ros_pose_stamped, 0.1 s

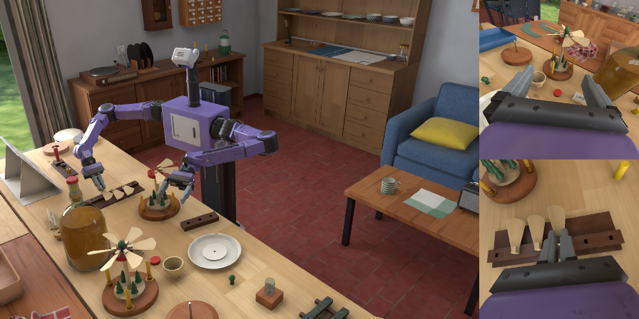R 558 -183 809, 16 73 -67, 98 -19 2, 11. L 608 358 981, 93 25 -27, 26 -97 0, 94. Base. Camera 1530 1360 1852, -72 -52 -47, -58 81 -1
right_pose: {position: {x: 0.5583, y: -0.1829, z: 0.8092}, orientation: {x: -0.703, y: -0.583, z: -0.321, w: 0.251}}
right_gripper: {position: 0.0111}
left_pose: {position: {x: 0.6083, y: 0.3581, z: 0.9814}, orientation: {x: -0.791, y: -0.104, z: -0.597, w: 0.078}}
left_gripper: {position: 0.0940}
base: {forward: 0.0000, left: 0.0000, turn_left: 0.000}

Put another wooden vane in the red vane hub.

right_pose: {position: {x: 0.5540, y: -0.1653, z: 0.8651}, orientation: {x: -0.730, y: -0.548, z: -0.332, w: 0.236}}
right_gripper: {position: 0.0070}
left_pose: {position: {x: 0.6078, y: 0.3584, z: 0.9815}, orientation: {x: -0.791, y: -0.104, z: -0.597, w: 0.078}}
base: {forward: -0.0002, left: 0.0000, turn_left: 0.000}
